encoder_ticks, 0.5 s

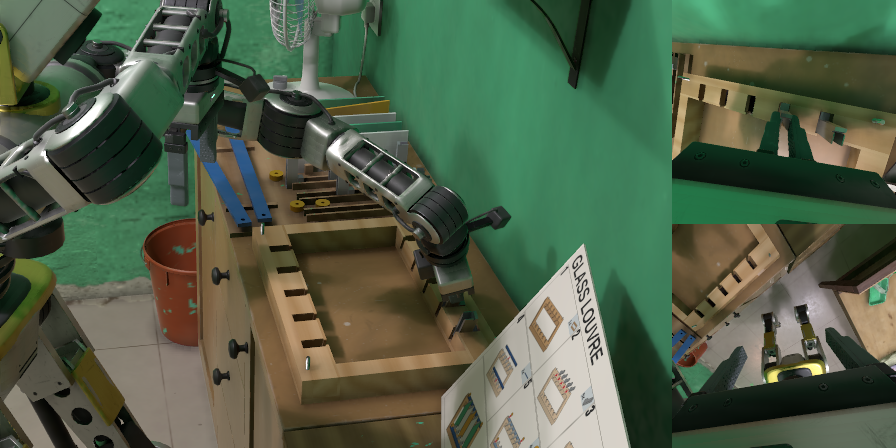R joints 125 21 -83 111 128 -95 94, 278 -24 326, 0 0 -100, 0 -100 0, 110. L joints 82 6 -88 45 -126 97 58, 612 174 82, 14 50 -86, 37 -83 -42, 13. Torso joints 377. Base. Camera 638 -1161 941, -13 86 -50, 98 18 5
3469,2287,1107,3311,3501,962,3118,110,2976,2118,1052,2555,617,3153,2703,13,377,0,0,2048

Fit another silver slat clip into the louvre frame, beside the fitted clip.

3469,2286,1106,3311,3500,962,3118,110,2964,2130,1048,2570,614,3144,2711,0,377,0,0,2048
